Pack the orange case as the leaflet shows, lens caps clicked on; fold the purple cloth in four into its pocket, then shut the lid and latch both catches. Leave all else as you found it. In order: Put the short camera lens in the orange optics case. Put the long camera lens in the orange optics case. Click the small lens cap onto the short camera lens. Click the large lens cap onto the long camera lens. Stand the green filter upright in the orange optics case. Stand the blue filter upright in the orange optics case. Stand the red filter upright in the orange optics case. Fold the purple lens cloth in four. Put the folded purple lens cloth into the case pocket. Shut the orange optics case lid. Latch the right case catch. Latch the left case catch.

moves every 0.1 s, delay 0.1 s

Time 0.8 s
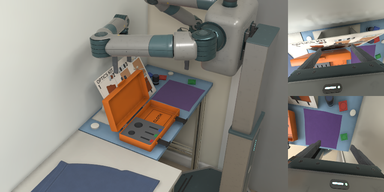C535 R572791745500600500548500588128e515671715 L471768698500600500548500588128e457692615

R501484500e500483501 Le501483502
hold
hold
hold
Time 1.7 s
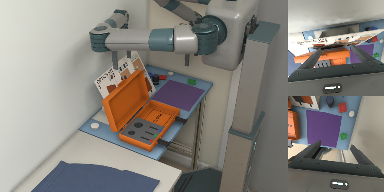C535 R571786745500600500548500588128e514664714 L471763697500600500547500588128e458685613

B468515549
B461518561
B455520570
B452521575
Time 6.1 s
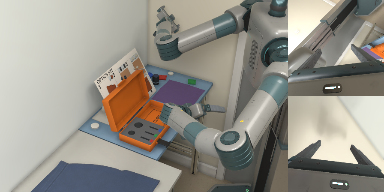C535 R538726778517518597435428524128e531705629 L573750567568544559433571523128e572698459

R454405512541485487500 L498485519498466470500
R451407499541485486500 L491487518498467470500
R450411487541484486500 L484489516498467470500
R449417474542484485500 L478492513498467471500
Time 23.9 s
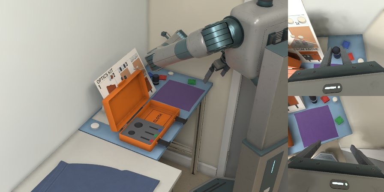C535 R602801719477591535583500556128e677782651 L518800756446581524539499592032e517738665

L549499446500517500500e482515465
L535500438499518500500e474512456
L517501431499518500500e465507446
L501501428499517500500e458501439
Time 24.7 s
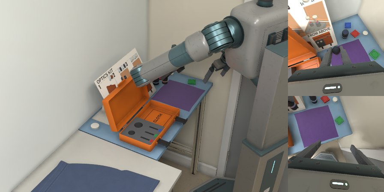C535 R602801719477591535583500556128e677782652 L529801719457581541569499573032e499743635

L469501432500514500500e460470419
L469501432500514500500e465466417
L469500432499513500500e470461416
L469500433499513500500e475457416
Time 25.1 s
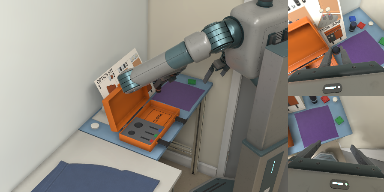C535 R602801719477591535583500556128e677782652 L519801698464581547579499561032e486735610

L469500433500513500500e480451416
L469500433500514500500
L469499432500514500500
L470500432500514500500
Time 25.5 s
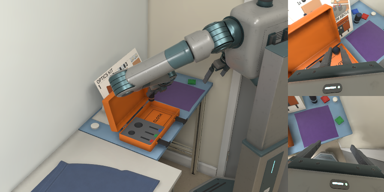C535 R602801719477591535583500556128e677782652 L509802677471581551587500550032e479721584

L470500432500514500500
L470500432500514500500
L469500432500514500500
L469501432500514500500
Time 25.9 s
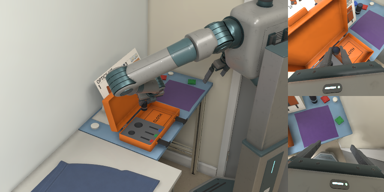C535 R602801719477591535583500556128e677782652 L499802657479581555593499536032e479703561

L469503433500514500500
L471507436500514501500
L477512447499512501500
L483516458499511500500
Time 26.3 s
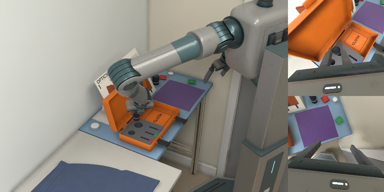C535 R602801719477591535583500556128e677782652 L489804637487580558598500522032e483686546

L488518467499510500500
L491518474499508500500
L495516482
L498511491
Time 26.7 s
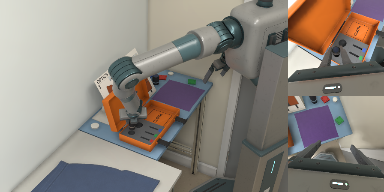C535 R602801719477591535583500556128e677782652 L485809626493581559599500512032e485682543

L500507496
hold
hold
hold
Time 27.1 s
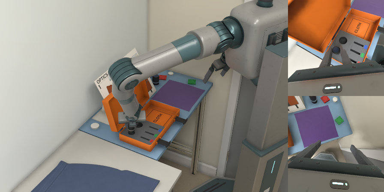C535 R602801719477591535583500556128e677782652 L484812625494581559599500510032e484684543

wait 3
L502498501
hold
L502498502
L502498501
L502498501
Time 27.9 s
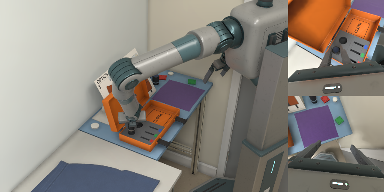C535 R602801719477591535583500556128e677782652 L484812625494581559599500511032e484684544

hold
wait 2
L502501502500501500500
L502504503
L502507503
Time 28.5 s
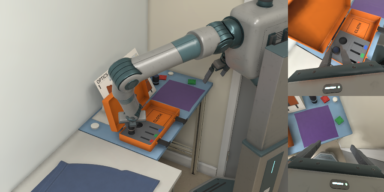C535 R602801719477591535583500556128e677782652 L484812625494581559599500510032e484684544

L502510502
L502513501
L502516501
L501518500
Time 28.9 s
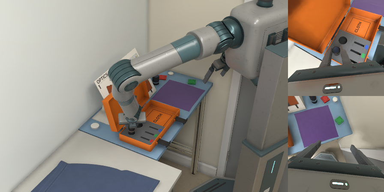C535 R602801719477591535583500556128e677782652 L484815626495581559600500510032e484687545

L501519500500500500519
L502514500
hold
hold
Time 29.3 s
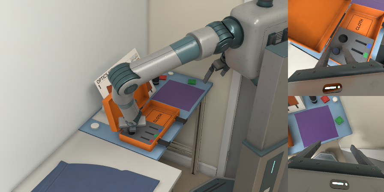C535 R602801719477591535583500556128e677782652 L484821626495581559600500510051e483692547

hold
hold
L501499500
L501499500
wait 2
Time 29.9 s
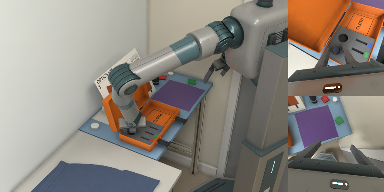C535 R602801719477591535583500556128e677782652 L484822626495581559600499510051e483692547

hold
L501480500
L502464501500499500503
L504461508500497500500
L509471515499495500500
L512483522499494500500
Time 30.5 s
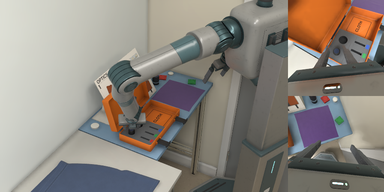C535 R602801719477591535583500556128e677782652 L484815626494581558599500511054e484687545

L513489524498493500500
L514491526497492499500
L519493536497489499500e491517520
L526495548496487499500
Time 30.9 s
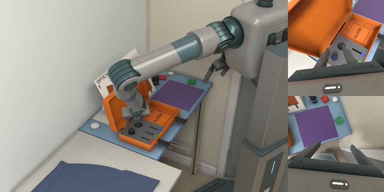C535 R602801719477591535583500556128e677782652 L488810634490582557598500518054e483687546

L532497559496485499500
L534498564495484499503
L535499565495483498500
L536498566495483498500e490550574
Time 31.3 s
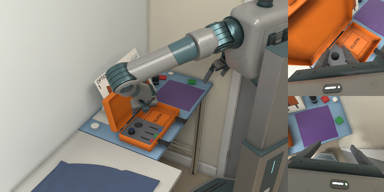C535 R602801719477591535583500556128e677782652 L496810650483584551595499533057e479697558

L537499565495483498500e494550581
L536498566495483498500e499548586
L537499566495483498500e505546589
L537499566496483498504e512542590
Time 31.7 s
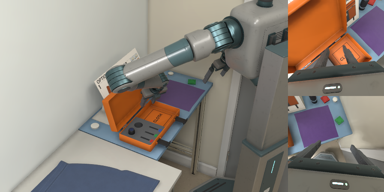C535 R602801719477591535583500556128e677782652 L506810670477587543587499549057e476713581

L537498567496483498500
L537498566496482497500
L537498567496482497500
L537499566496482497500e533526584
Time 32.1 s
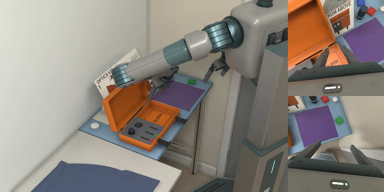C535 R602801719477591535583500556128e677782652 L517810691472590534576499565061e481726608

L537499566497483497500e537522581
L537499566497483496504e541517578
L535498567497483496500e544514574
L532498568497482496500e547510571
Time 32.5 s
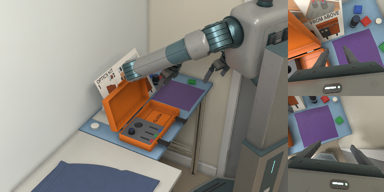C535 R602801719477591535583500556128e677782652 L527810712470592525563500578066e491733634

L523499570498480495500e547506567
L511500571498479495503e546500562
L492501568498478494500e540494554
L475501564498478494500e534489547
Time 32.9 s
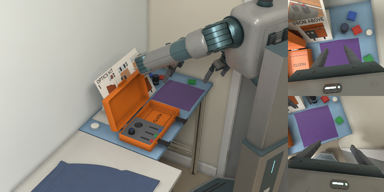C535 R602801719477591535583500556128e677782652 L535810733470594515545500589068e506736655

L457502555499478494500e526485539
L448502546500480495500
L455502530500486497500
L471501516501492498500
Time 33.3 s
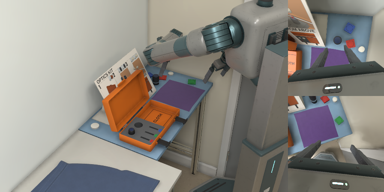C535 R602801719477591535583500556128e677782651 L525811752474596506523501597068e515732669

hold
hold
hold
hold
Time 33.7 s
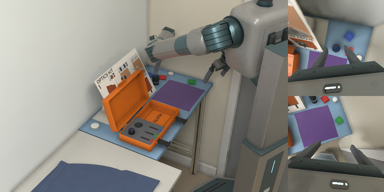C535 R602801719477591535583500556128e677782651 L518812756475597504516500599068e517730672

hold
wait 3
L500499498
hold
hold
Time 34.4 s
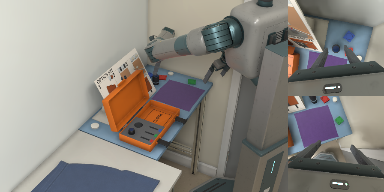C535 R602801719477591535583500556128e677782651 L518812756475597505516500599068e517730671

hold
L501519498500500501500
L501536498500499501500
L502544497
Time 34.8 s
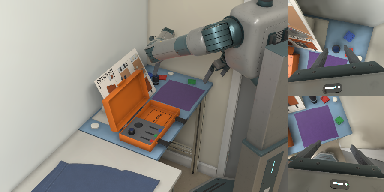C535 R602801719477591535583500556128e677782651 L518814756475597504516500599068e517731671

L501537498
L501523499
hold
hold
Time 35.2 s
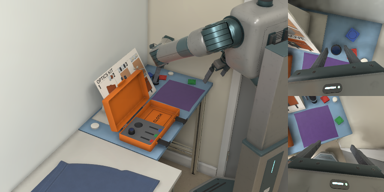C535 R602801719477591535583500556128e677782651 L518825756474597504515500599068e523735672

L500500499500500500460
L501499499500500500460
L501499499500500500460
L501499499500500500490
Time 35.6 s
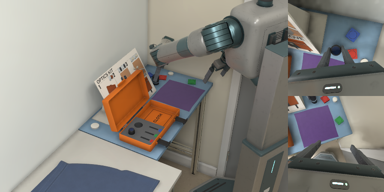C535 R602801719477591535583500556128e677782651 L518826756474597504515500599043e524736672

L501497499500500500490
L501487499500500500490
L504475498e488491498
L517465491501501500500e481492493
L535463482500502500500e482496489
